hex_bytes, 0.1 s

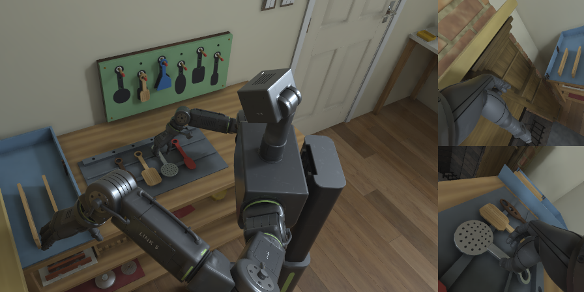R -121 1219 1118, 0 100 0, -85 0 -52, 29, tips 12 19 105, 20 60 105, 5 60 106, -8 34 56, -17 33 50. L -231 730 417, 0 100 0, 100 0 2, 81, tips 13 10 103, 18 -89 104, 3 -90 105, -11 -90 102, -24 -88 86. Base. Camera 1276, 7 71 70, 99 -10 0

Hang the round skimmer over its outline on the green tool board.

8067FC86080280481EA3E800800800800800800800800800800800800800800800800800800800800800000800800800800800800800800800800800800800800800800800800
